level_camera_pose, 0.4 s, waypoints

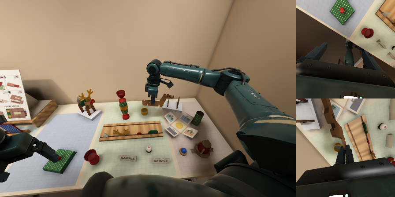R 30 385 446, 0 100 -1, -13 -1 -99, 4. L -351 343 100, 0 100 0, 92 0 40, 110. Base. Head -24 39. Camera 562, 0 63 78, 100 0 0
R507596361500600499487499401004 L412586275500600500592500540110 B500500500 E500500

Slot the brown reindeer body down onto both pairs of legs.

R537596385500600500477500403000
